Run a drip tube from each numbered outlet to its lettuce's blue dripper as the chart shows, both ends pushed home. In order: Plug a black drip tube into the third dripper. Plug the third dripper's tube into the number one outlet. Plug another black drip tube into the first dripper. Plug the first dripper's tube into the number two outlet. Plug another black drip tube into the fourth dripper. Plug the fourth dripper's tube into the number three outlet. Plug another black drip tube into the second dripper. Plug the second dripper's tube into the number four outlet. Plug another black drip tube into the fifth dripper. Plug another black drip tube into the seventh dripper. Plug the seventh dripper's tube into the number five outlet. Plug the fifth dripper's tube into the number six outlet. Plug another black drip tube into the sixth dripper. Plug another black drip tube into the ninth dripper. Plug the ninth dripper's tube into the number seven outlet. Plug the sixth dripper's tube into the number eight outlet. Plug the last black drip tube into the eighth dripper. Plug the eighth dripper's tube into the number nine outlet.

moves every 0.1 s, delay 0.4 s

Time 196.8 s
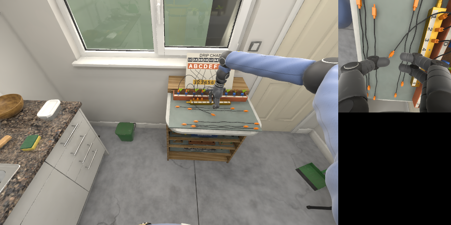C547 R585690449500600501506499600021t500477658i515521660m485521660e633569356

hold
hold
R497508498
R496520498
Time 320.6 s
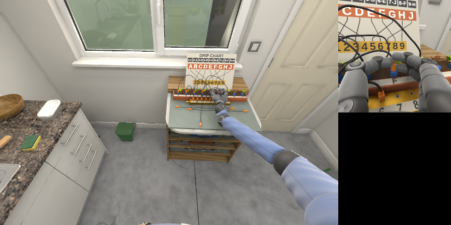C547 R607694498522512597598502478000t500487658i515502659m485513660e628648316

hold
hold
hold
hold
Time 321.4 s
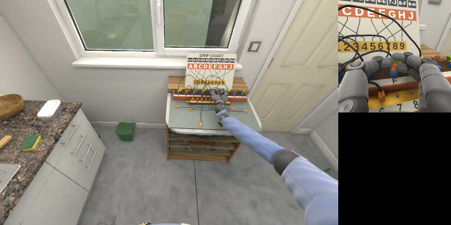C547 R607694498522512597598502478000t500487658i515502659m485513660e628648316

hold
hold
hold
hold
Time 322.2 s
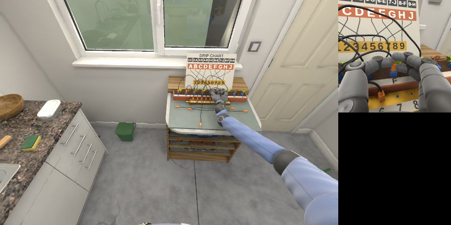C547 R607694498522512597598502478000t500487658i515502659m485513660e628648316

Rt500503497i500506499m500497497
Rt500492501i500517501m500507499
Rt500490502i500518502m500508500
Rt500490502i500515502m500508500
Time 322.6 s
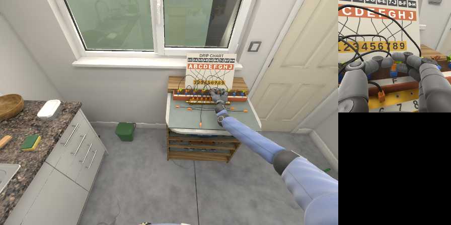C547 R607694498522512597598502478000t500487658i515502659m485513660e628648316

Rt500496500i500506500m500504500
Ri500501500m500501500
hold
R498497496t500501500
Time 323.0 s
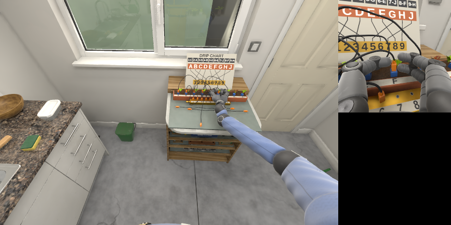C547 R607694498522512597598502478017t500479659i515518660m485519660e628648317

R497496492
R496495485
R495494478e513500487
R493493468500500500500e519501481
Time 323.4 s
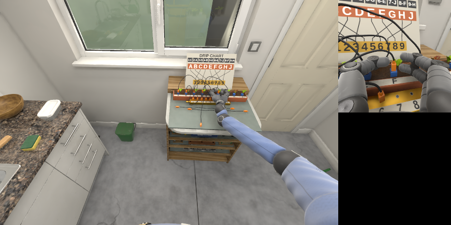C547 R607694497522512597598502478022t500477658i515521660m485522660e628648317

R490492461e521502476
R490495456499499499500e523502472
R493494456498497498500e527497471
R501494462495494495500e536485473
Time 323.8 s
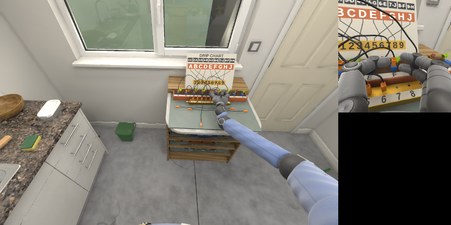C547 R606693490522512597598502478021t500478658i515521660m485522660e632649312

R509493471491490492500
R518492483486484489500
R525492490482480486500
R530492494480478485500
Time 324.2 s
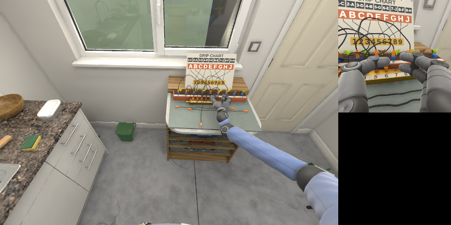C547 R602691472519515597598499481021t500478658i515521660m485522660e643649300

R531494494479477485500e538441502
R532494495479477485500e528445510
R532494495478477485500e517452517
R531495495478478485500e507459525
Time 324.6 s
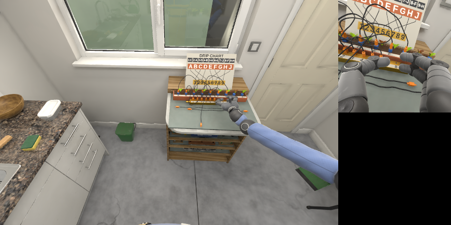C547 R610689465502533594598480506021t500478658i515521660m485521660e663633292

R531495496478479485500
R530496496479479485500e490473539
R529496497479479485500e482476546
R528498496479479485500
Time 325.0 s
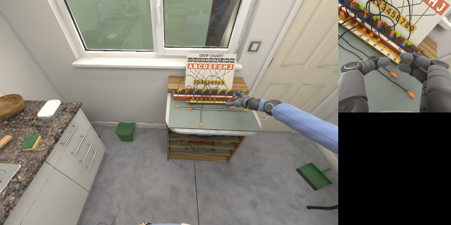C547 R623689463484560578583466543021t500478658i515521660m485521660e675611295

R527497497479479485500
R526499497479479484500
R526499497479479484500
R525499497480481485500
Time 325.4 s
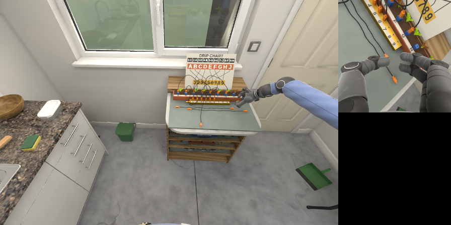C547 R636689461480583552557467575021t500478658i515521660m485521660e673598308

R520499497482484487500
R516499496485486489500e431481558
R511498496490490491500e441487548
R508494498494494494500e451492534
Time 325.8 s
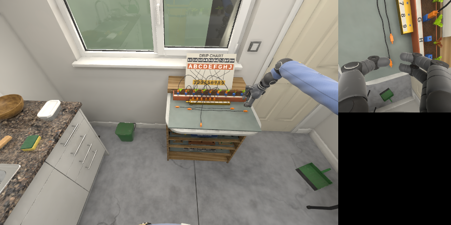C547 R649691458488597521525483595021t500478658i515521660m485521660e659587330

Re466499522
R500496497499500498500
hold
hold
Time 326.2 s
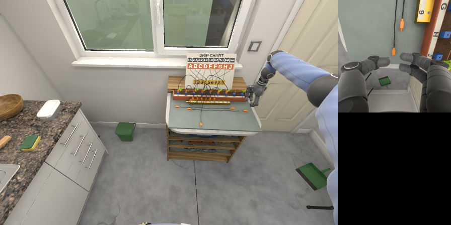C547 R656692457498600502506498600021t500478658i515521660m485521660e639579350

R496508497
R494520497
R491533496500501499500
R491540495500502499500e455529518
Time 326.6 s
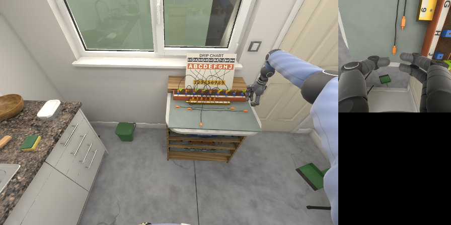C547 R657691457500600500505500600021t500478658i515521660m485521660e634578353

R493538495500502500500e446528520
R494529496e446528518
R496518496e462524510
R496510495e487513501
